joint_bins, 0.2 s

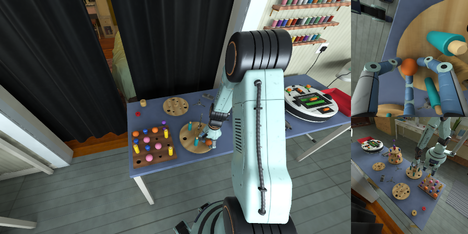R joints 32 33 122 13 19 -24, 322 -221 40, 0 0 -100, 94 -35 0, 37, tips 0 -27 146, 23 13 146, -22 13 146. Torso joints 277. Base. Camera 40 170 745, 58 -34 -74, -51 -86 0

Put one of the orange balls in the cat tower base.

128 128 128 128 128 128 79 128 126 128 129 128 128 127 128 128 128 128 128 128
